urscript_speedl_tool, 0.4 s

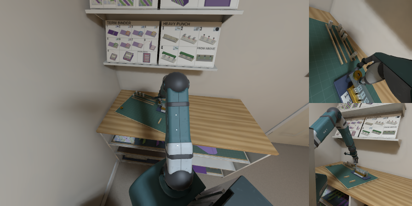R 54 672 718, 0 100 1, -4 -1 100, 0, tips 1 39 124, 29 64 125, 7 45 68. Base. Head -30 43. Camera 770, 0 69 73, 100 0 0

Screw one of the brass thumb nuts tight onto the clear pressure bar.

speedl(in_tool([0.000, 0.000, 0.000, 0.00, 0.00, 0.00]), a=5)
rq_move(255)
set_thumb([0.013, -0.009, -0.002])
set_index([-0.005, 0.007, 0.000])
set_middle([0.000, 0.000, 0.003])
set_base([0.000, 0.000, 0.000])
set_head([0.00, 0.00])
